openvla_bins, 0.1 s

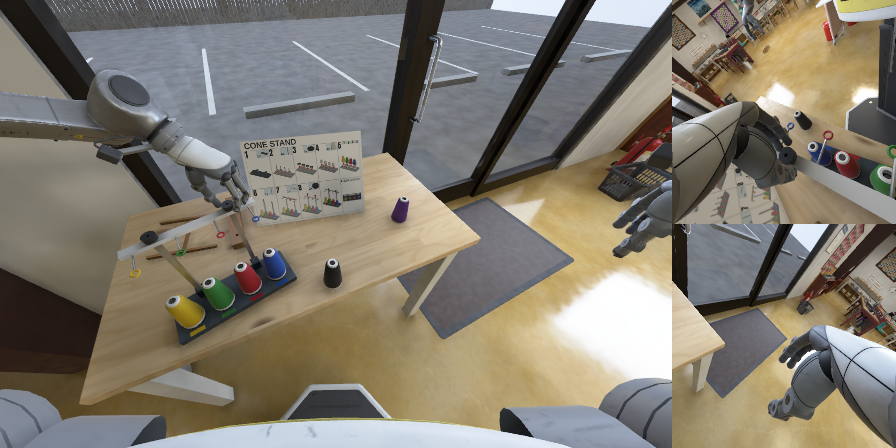R 493 20 381, 0 67 74, 76 -49 44, 60, tips 12 12 134, 26 89 136, 7 89 135, -11 43 71. L -250 -47 513, -1 67 74, -100 -4 2, 30, tips 15 -27 134, 26 -74 135, 7 -74 135, -11 -43 71. Base. Camera 639, 0 -67 -74

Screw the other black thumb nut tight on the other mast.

128 128 128 128 128 128 149 128 128 128 128 128 128 128 128 128 128 128 128 128 128 128 128 115 114 73 128 128 128 128 128 128 128 128 128 128 128 128 128 128 128
